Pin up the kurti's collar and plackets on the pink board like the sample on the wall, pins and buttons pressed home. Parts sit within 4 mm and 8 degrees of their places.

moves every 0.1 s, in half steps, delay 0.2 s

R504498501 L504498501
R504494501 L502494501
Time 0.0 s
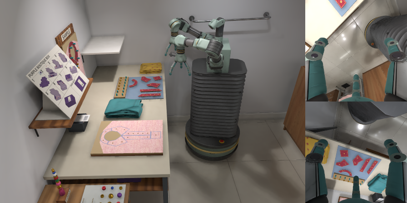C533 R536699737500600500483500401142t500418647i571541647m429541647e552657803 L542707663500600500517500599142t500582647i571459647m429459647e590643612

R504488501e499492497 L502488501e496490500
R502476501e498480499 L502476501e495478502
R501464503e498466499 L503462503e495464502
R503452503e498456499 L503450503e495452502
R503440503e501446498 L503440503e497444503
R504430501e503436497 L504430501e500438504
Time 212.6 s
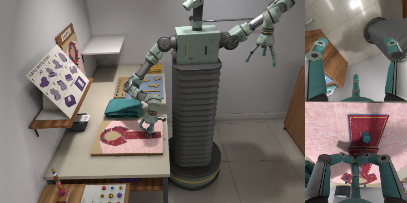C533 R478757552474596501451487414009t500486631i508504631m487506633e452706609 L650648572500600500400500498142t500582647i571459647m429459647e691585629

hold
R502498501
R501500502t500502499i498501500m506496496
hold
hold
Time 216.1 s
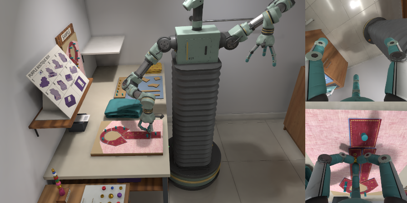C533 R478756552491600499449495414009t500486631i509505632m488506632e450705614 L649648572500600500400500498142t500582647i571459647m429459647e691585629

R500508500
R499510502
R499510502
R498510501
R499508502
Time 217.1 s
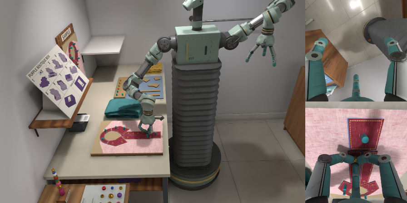C533 R478759552491600499449495414009t500486631i509505632m488506632e451707614 L649648572500600500400500498142t500582647i571459647m429459647e691585629

R499508502i497499498m504499498
Rt500501499i499500499m501500499
Rt500499500i501500500m499500500
Rt500498500i502501500m497501500
Rt500497500i504502500m496502500
Rt500495500i505503500m496503500
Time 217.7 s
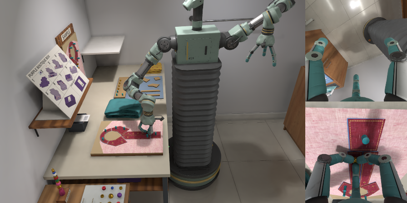C533 R478760552491600499449495414011t500485631i510505631m487506632e452707615 L650648572500600500400500498142t500582647i571459647m429459647e691585629

Rt500494501i507505501m495503501
Rt500496501i506504501
Rm498502500
hold
R499494502
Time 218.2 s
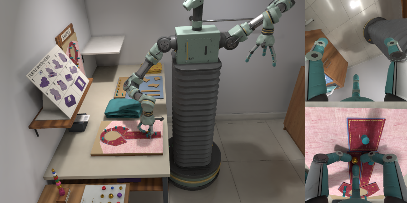C533 R478760552491600499449495414025t500479632i517510632m482510633e452707615 L649648572500600500400500498142t500582647i571459647m429459647e691585629

R499480502e497498495
R497462503
R487448511
R469440520
R442438538499500502500
R416438555501500504500e429432553
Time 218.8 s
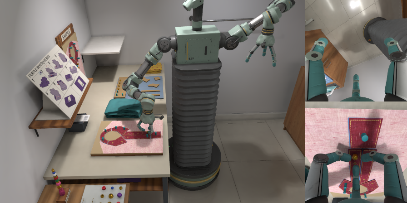C533 R477755552491600499449495414027t500478632i518510632m481510632e448704614 L650648572500600500400500498142t500582647i571459647m429459647e691585629

R392438573500500506500e420418577
R377440584500500506500e421406596
R375446589500500506500e426402606
R379454589500500506500e442406608
R389464591500500506500e463426610
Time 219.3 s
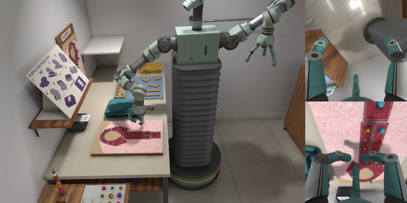C533 R459744564488599499449493414027t500478632i518510632m481510632e433687630 L649648572500600500400500498142t500582647i571459647m429459647e691585629

R397472593500500506500e486456617
R399480600500500506500e508488625
R401486615502500507500e532516638
R400490634502500509500
R408492651501500511500
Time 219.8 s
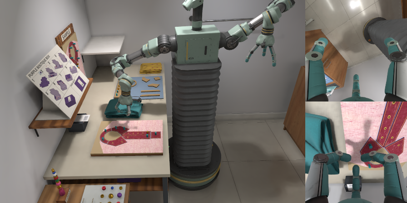C533 R438738582485599499450491414027t500478632i518510632m481510632e430680654 L649648572500600500400500498142t500582647i571459647m429459647e691585629

R417496661501500511500e584532651
R432496668501502511500e597532644
R445496672502502509500e617548629
R461498674502502509500e631554616
R473498677502500509500e639548604
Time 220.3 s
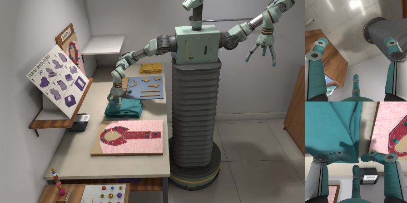C533 R420737611480598499450489414027t500478632i518510632m481510632e447687683 L649648572500600500400500498142t500582647i571459647m429459647e691585629

R485498679502500509500e649554584
R491498680502500509500e649548569
R497498680502500509500e644538557
R499502679502500507500e631522552
R499502679502500507500e619510544
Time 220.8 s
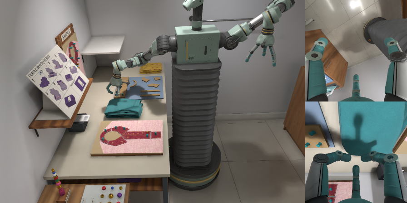C533 R415737646475597499451486414027t500478632i518510632m481510632e475697701 L649648572500600500400500498142t500582647i571459647m429459647e691585628

R499504679502500507500e607504534
R499508679502500509500e596502527
R499514679502500509500e582502519
R499520679502500509500e567504513
R498526676e550504506
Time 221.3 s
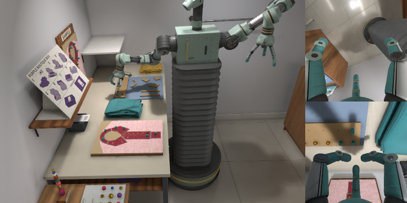C533 R415738681471596500451485414027t500478632i518510632m481510632e496698708 L650648572500600500400500498142t500582647i571459647m429459647e691585628

R499534674502500507500e534502503
R500540670502500507500e520500502
R499544666502500509500e506498502
R499548658e491496502
R499554635502500507500e480498498
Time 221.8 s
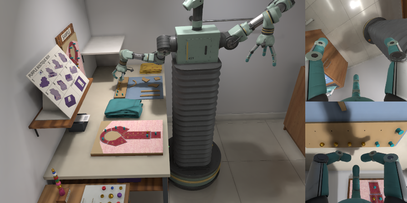C533 R414744716466594500452483414027t500478632i518510632m481510632e503698709 L650648572500600500400500498142t500582647i571459647m429459647e691585629

R499558608e473502494
R497558570501500504500
R497552539501500502500
R498536516
hold
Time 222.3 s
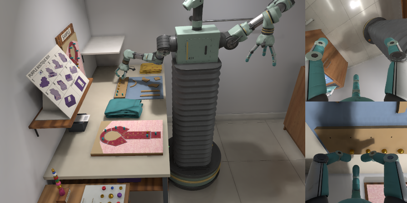C533 R414754738463593500453481414027t500478632i518510632m481510632e499698709 L650648572500600500400500498142t500582647i571459647m429459647e691585629

hold
hold
hold
hold
hold
R499500498
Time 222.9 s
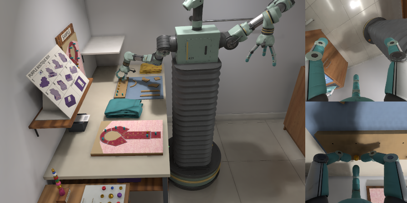C533 R414758740463593500453481414027t500478632i518510632m481510632e498699707 L650648572500600500400500498142t500582647i571459647m429459647e691585629

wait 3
R488508499500500494500
R480520498499500487500
R475526499501500484500
R482526499501500484500t500504500i497498500m504498500
R490518499499500487500t500508500i493496500m507496500
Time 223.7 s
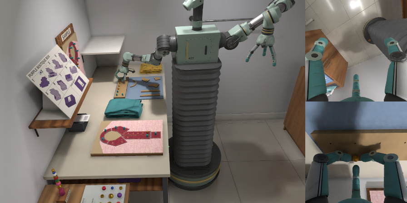C533 R412761740467594500452483414027t500478632i518510632m481510632e493698707 L650648572500600500400500498142t500582647i571459647m429459647e691585629

R496510499500500492500t500502499i497498498m503499498
R500506500t500503499i495497498m505497497
Rt500504499i495497497m506497496
R500496500t500504499
R501488498499500504500i496498498
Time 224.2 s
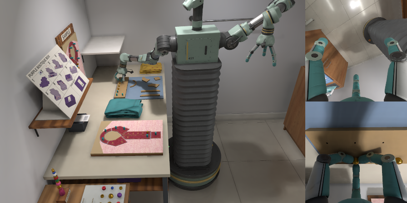C533 R411763740473596500451486414011t500486630i511507630m488507630e488696707 L650648572500600500400500498142t500582647i571459647m429459647e691585629

R502474499499500516500t500503499i495497498m504497498
R506464500500500531500t500502500i498498499m502498500
R506468500500500529500
Rm502499499
hold
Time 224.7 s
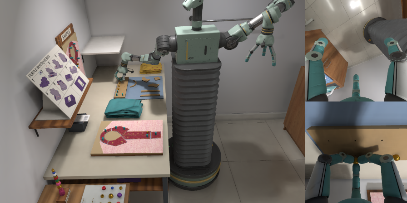C533 R411759740462593500453481414011t500486631i511506631m489507631e495698707 L649648572500600500400500498142t500582647i571459647m429459647e691585629

hold
R500500500499500502500
hold
Rt500502498
hold
